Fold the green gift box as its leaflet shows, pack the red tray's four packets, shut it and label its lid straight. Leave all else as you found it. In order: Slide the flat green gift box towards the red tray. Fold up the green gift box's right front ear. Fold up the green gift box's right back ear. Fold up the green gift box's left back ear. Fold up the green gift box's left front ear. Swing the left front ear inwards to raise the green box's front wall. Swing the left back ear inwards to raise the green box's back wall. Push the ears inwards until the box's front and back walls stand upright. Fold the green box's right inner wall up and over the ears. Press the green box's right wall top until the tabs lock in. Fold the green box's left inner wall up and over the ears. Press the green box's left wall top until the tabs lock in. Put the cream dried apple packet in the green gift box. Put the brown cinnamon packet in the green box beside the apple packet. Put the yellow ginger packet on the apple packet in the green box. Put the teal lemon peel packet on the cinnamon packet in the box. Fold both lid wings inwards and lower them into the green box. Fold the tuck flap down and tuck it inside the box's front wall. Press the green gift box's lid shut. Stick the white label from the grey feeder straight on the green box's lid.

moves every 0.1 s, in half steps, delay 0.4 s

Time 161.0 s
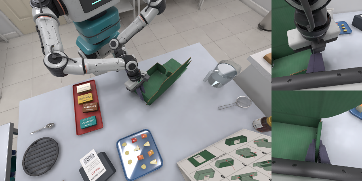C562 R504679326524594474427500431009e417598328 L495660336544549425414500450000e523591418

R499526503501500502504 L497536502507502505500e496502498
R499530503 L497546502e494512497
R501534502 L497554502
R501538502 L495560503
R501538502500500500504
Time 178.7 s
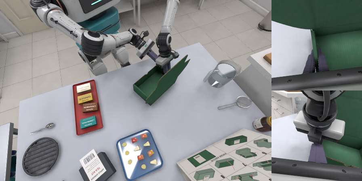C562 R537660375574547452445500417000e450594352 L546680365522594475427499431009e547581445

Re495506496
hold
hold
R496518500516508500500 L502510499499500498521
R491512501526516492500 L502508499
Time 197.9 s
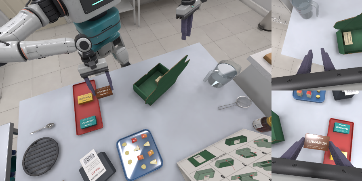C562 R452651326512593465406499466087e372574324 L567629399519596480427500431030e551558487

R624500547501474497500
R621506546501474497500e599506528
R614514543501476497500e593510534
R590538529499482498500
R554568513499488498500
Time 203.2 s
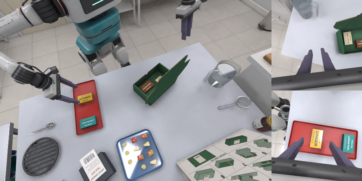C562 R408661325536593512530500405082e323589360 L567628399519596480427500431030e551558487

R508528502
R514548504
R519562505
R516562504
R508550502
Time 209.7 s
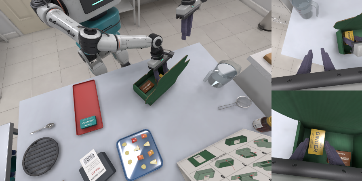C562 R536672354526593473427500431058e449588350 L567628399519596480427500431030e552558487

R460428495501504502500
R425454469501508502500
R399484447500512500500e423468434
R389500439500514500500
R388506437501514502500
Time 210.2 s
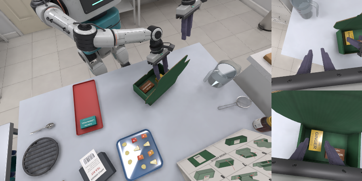C562 R533659355526593473427500432058e448582348 L567628399519596480427500431030e552558487

R387508436501514502500
R387510436501514502500
R385510437501514502500e398492466
R387508436499514503500
R388506437499514503500
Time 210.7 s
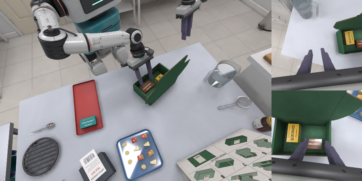C562 R506656340523592470420501440058e427574331 L567628399519596480427500431030e551558487

R388506437501514502500
R388506437501514502500
R388508437499514503500e387504507
R388508437498514501500e393504518
R389506439500514500500
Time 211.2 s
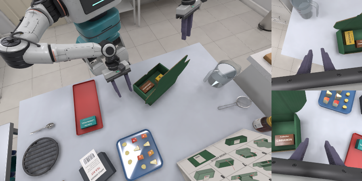C562 R475658323519593467413501451058e397574322 L567628399519596480427500431030e551559487

R389506439501514502500
R395506441499514503500
R404506444498512501500
R421504455500510500500
R443502468501508502500
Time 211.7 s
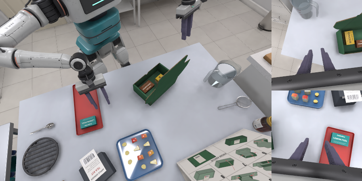C562 R445660306515593466407501463058e365576325 L567628399519596480427500431030e551559487

R467502482
R487502494498502501500
R499500498
hold
hold
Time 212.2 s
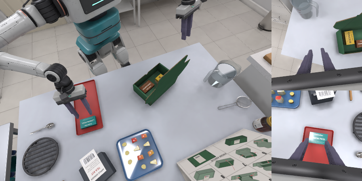C562 R423661294511593465404501471058e345581335 L567628399519596480427500431030e551559487

R500500500500500500540
R500500500500500500540
R500500500500500500540
R500500500500500500538
hold
hold
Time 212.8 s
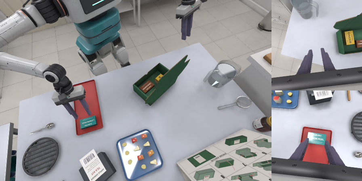C562 R423661294511593464404500472058e344581336 L567628399519596480427500431030e551559487

hold
hold
R501506497
R501518495
R503534489
R507546484500498500500e521498488
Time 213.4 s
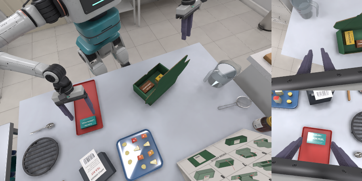C562 R423661294511593464404500471103e344581336 L567628399519596480427500431030e551559487

R505552485e523498484
R505546488
R502540492
R501530495
R500520500
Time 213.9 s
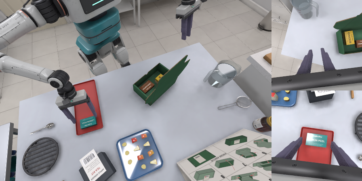C562 R424669291511593464404500471103e347582334 L567628399519596480427500431030e551559487

R500508500
hold
hold
hold
R500500500500500500496
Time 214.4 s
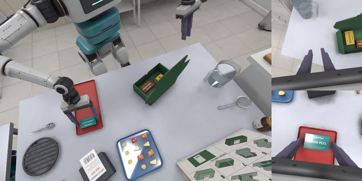C562 R424678290511593464404500471103e351583331 L567628399519596480427500431030e552558487

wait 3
R500500500500500500496
hold
R500500500500500500496
hold
R500500500500500500496
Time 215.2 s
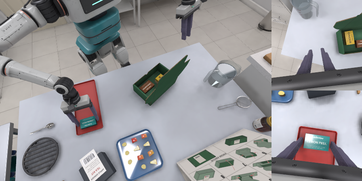C562 R424678289511593464404500471099e351583331 L567628399519596480427500431030e552558487

hold
R500500500500500500496
hold
R500490500
R501472502
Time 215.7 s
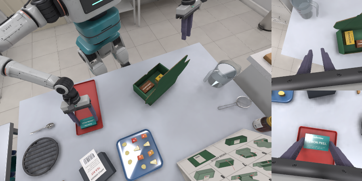C562 R424678289511593464404500471088e351583331 L567628399519596480427500431030e552558487

R499444503
R497418506
R508406518500498500500
R528408532500494500500
R556428546501490502500e528474484
R588462560501486502500e567470464
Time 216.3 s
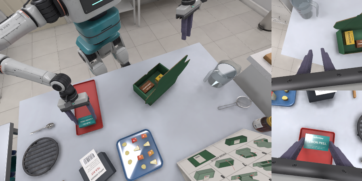C562 R424669290511593464404500471087e349582333 L567628399519596480427500431030e552558487

R606488568500484500500e589468458
R612500572500484500500e603474459
R612500572502484499500e607480466
R613502573502482499500e614486474
R612500572501482497500e613486484
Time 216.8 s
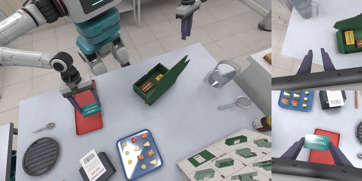C562 R439651302514593465407500463087e353577331 L567628399519596480427500431030e551559487

R611500573501482497500e614486494
R611500573500482500500
R611500573500482500500
R612500572501482497500
R612500572501482497500e609502530
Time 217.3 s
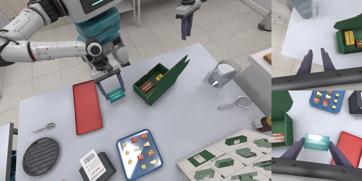C562 R469651321519593468414500449087e383571322 L567628399519596480427500431030e551558487

R601514564499484498500e600506535
R583540549499488498500
R557566527501492497500
R529580506
R509576495
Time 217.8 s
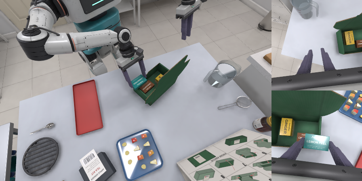C562 R499651341524593471424500435087e415570327 L567628399519596480427500431030e551558487

R501556495
R498532497
R499514498
hold
hold
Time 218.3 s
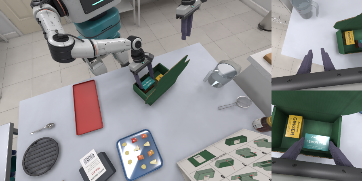C562 R510669346526593473427500432087e429580332 L567628399519596480427500431030e551558487

hold
R500498500500498500510 L500500500501500502508
R500498500500498500507
R500500500500500500500 L500500500500500500500
hold
L500500500
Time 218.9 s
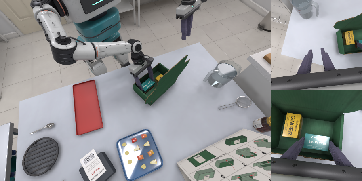C562 R510672346526593473427500432087e430583333 L567628399519596480427500431030e551558487

hold
R500492500 L499496494500506500500
R498476501 L498490485501518497500
R495452503 L499484475502534496500
R491430508e485454495 L500476463504548495500
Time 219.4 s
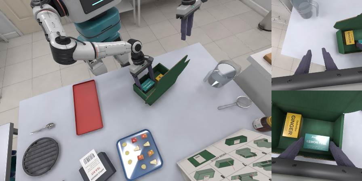C562 R510672346526593473427500431094e430583333 L567628399519596480427500431038e552559487

R487414501499488503500 L499472459504556495500
R483408487497470506500 L498472457503558494500
R480410472495458507500 L497474455503558494500
R480418465495450507500 L497476455505560493500e496492461
R482422460496444509500 L497482455503560494500e496494456
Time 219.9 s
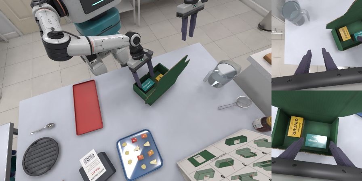C562 R509660347526593473428500431094e428577332 L566624392515596477411504455038e552558483

R481424458496442509500 L497490455503558494500
R482428457494444510500 L500500456503558494500
R484436456493444508500 L499510454503558494500
R489448453493444508500 L499518454503558494500
R494460448494444510500 L498526453505560493500
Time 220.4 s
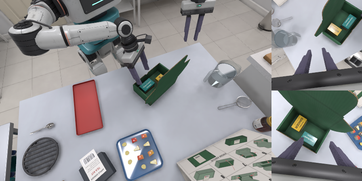C562 R503637338530594482465493407094e414565327 L566618380507596475401509509038e551557473

R500476444494444510500 L498526457503554494500
R507492440493444508500 L499522466501542495500
R513504437493444508500 L500514479501526497500
R513514435493444508500
R515518441495450507500
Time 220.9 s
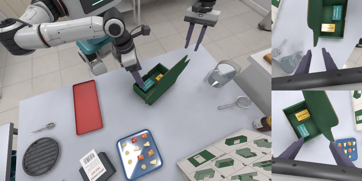C562 R500622325529595493517487402094e406563326 L565622368499597477421513560038e549561458

R512516452494460506500
R508510470495474503500
hold
R500500496
hold
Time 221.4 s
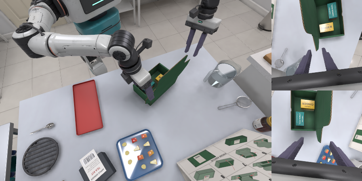C562 R503624309523597502562487423094e415567327 L565625364496597478432514572038e547564451

hold
R504516502500500500460 L499516498
R507534505500500500460 L497534495
R508552507500500500460 L496554493
R510560506500500500460 L494562490500502500500
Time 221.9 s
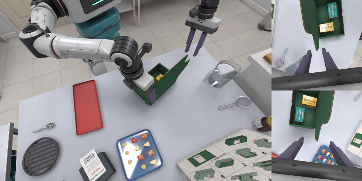C562 R504625306522598502568486428094e418568328 L565625364497597478432514572038e547564451

R507556505500500500477 L493556492
R507544505 L494544494
R504524502 L496524498
hold
R498500501
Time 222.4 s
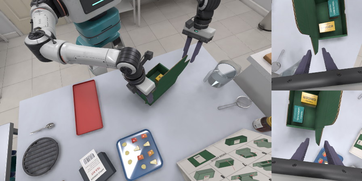C562 R506637308522598502568486428054e419573328 L564637362496598478432513572038e548569450

hold
hold
hold
R497500502505500504462 L498500504504500502462
R494500506507500508500 L494500506507500505500
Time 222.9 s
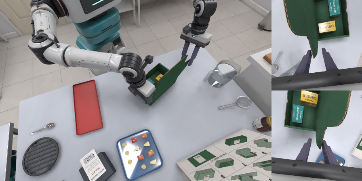C562 R506641308522598502568486428038e419576328 L564641362496598478432514572038e548571450

R495502507504500502500 L494502506504500502500
R496502505498500497500 L496502505496500498500
R496500505495500496500 L496500505495500496500
R496500505495502496500 L496498505496498498500e504488516
R495502507498514497500e475488493 L494500506497486499500
R493502511500526496500 L491500508496472500500
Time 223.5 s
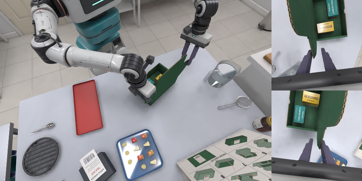C562 R506641309519598505569490428017e421576328 L563641363494598481432510573022e548572448

R489502518501540495500 L485502511492460502500
R489504520502548492500 L480504514492452502500
R488504523504552491500 L476504511491448505500
R491504524504554491500 L475504509491446505500
R493504525505554493500 L474504508492446507500
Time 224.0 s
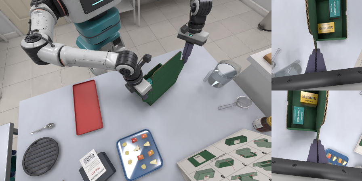C562 R504641311524597500560486422002e415574326 L561641365499597477425514565002e550569454

R496506525507554492500 L473504506492446507500
R499506526506554490500 L474504503491446505500
R502506527506554490500 L475504501490446506500
R503504526506554490500 L476504498490448506500e492482491
R505506525506552490500 L475504496491448508500
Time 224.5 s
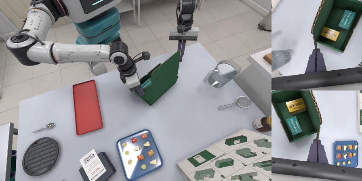C562 R501642317529595490516485402002e406572324 L555642368508595470403515521002e551566462

R507506524506552490500 L475504493491448508500
R508506523507552489500e526490508 L475504493488448507500
R510506522506552487500e526492508 L476506491487448505500
R510508522503550485500e527504507 L476506491483448503500
R507512524497546479500e518512503 L478512494478454499500
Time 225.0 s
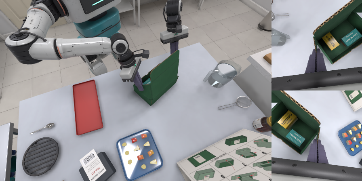C562 R501644324531593479465490407002e407571324 L549644368519593468405510471002e550562461

R501520522491536475500e513512502 L478518499474464492500
R493528520481520471500 L482528508471480482500
R487534517471506470500 L486532515468494472500
R485536513467500470500 L488534516468500468500
R487534510468498472500 L491534512470502469500
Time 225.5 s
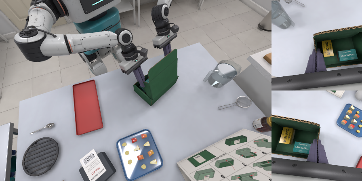C562 R504645330532588466426500433002e414571326 L542645366532589467429499430002e547560454

R491530508473498476500 L493530508475502473500
R494524506480498481500 L494522506482502480500
R497514502490498490500 L497512502490500490500
R498504501
R500500500500500500500 L502500499500500500500
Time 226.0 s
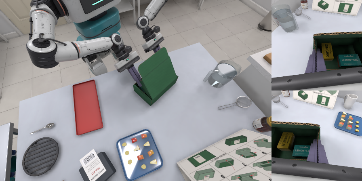C562 R501654334551565443422506437002e415581326 L538654369553565446433494426002e548570450

hold
hold
R501500502500500500540
R501500502500500500540
R500500500500500500540
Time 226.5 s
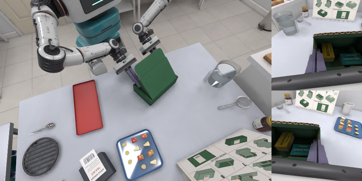C562 R500657335556555438424506436002e417587327 L537657370558555440432494427002e547577446

R500500500500500500540
R500500500500500500540e503496501
R500500500500500500540e503494501
R502500499500500500540 L500500500
R502500499499500498540
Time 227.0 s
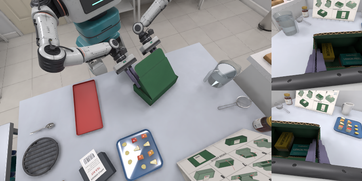C562 R500657335556555438423506436018e417587327 L537657370558555440432494427002e548577447

R499500498500500500540
R497500499500500500536
hold
hold
hold
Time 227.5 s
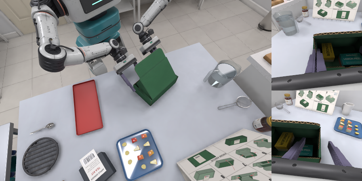C562 R500657335556554438424506436082e418586327 L537657370558555440432494427002e548576447

hold
R498498501
R490490510503500501500
R481478523504500502500
R466462538506500506500
R459446549511500512500e491456496 Le500502500
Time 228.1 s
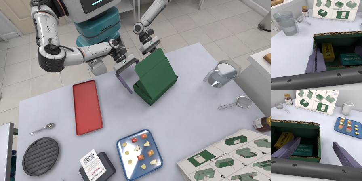C562 R500657335556554438423506436118e418586327 L537657370558555440432494427002e548577447

R459434549518498520500e481434495
R467426542520492528500
R489432529512474530500
R512444514503458530500
R529454502498450529500
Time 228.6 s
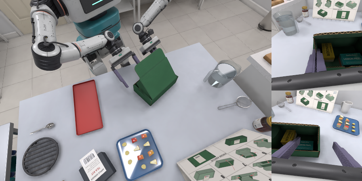C562 R493649343554560441423506436118e416581326 L537657370558555440432494427002e548577447

R533458497495448528500
R532462496494446526500
R532462496494446526500
R532462496493446527500
R532464496493446527500
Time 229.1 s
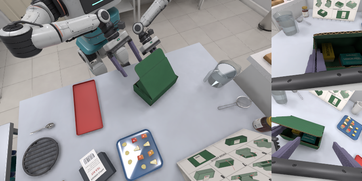C562 R492633349548578460443493418118e406564325 L537657370558555440432494427002e548577447

R534470495500448528500
R538480490508454530500
R541498488518468531500
R546514488528484532500
R541524491528492525500
